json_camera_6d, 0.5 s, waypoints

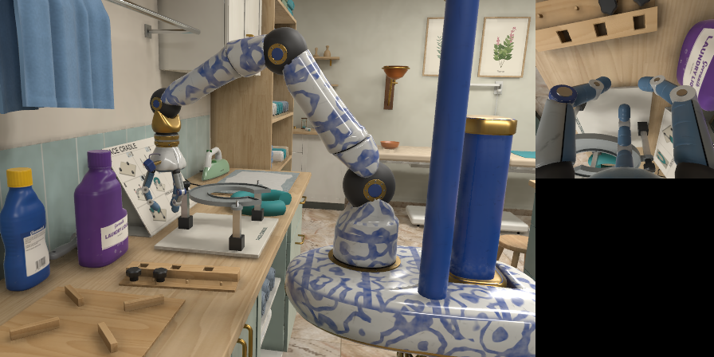R -251 65 1111, -2 98 20, -72 -16 67, 41, tips 0 -29 147, 25 14 147, -25 14 147. Base. Camera 452, 2 -98 -20
{"arm": {"position": [-0.251, 0.065, 1.111], "rotation": [-0.691, 0.131, -0.711, -0.723, -0.157, 0.673], "gripper": 0.041, "thumb": [0.000, -0.029, 0.147], "index": [0.025, 0.014, 0.147], "middle": [-0.025, 0.014, 0.147]}, "base": [0.000, 0.000, 0.000]}

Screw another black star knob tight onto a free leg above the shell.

{"arm": {"position": [-0.251, 0.137, 1.041], "rotation": [0.160, 0.207, -0.965, -0.987, 0.006, -0.162], "gripper": 0.041, "thumb": [0.000, -0.029, 0.147], "index": [0.025, 0.014, 0.147], "middle": [-0.025, 0.014, 0.147]}, "base": [0.000, 0.000, 0.000]}
